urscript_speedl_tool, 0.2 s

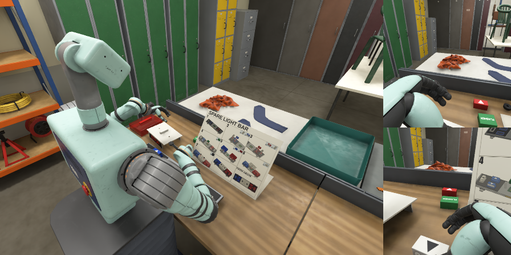R -59 753 840, -45 73 52, 75 0 66, 47, tips 12 9 105, 18 68 105, 4 69 105. L -146 591 941, 70 71 -11, -15 0 -99, 49, tips 13 -8 105, 18 -70 105, 3 -70 105. Base. Camera 806, -1 57 82, 100 1 0

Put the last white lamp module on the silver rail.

speedl(in_tool([-0.008, 0.000, 0.097, 0.00, 0.00, 0.00]), a=5) # right
rq_move(131) # right
set_thumb([0.000, 0.012, 0.000]) # right
set_index([0.000, -0.017, 0.000]) # right
set_middle([0.000, -0.017, 0.000]) # right
speedl(in_tool([-0.001, -0.001, -0.001, 0.00, 0.00, 0.00]), a=5) # left
rq_move(99) # left
set_thumb([0.000, 0.000, 0.000]) # left
set_index([0.000, 0.000, 0.000]) # left
set_middle([0.000, 0.000, 0.000]) # left
set_base([0.000, 0.000, 0.00])
